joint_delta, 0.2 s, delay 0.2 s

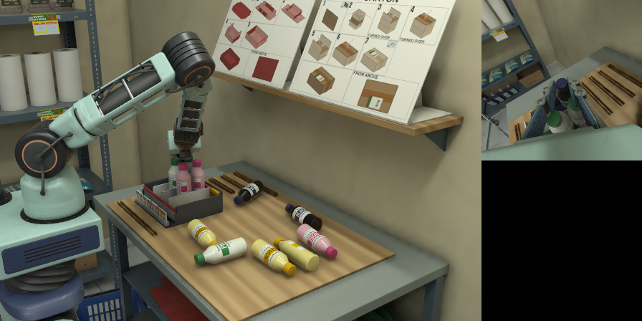R joints 31 57 55 121 -58 -13 -12, 517 318 164, 33 79 -52, 93 -38 1, 28. Torso joints 437. Base. Camera -231 -1136 726, 53 78 -34, 83 -56 -1

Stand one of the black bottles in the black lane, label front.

R513499512504494509505512 B500500500
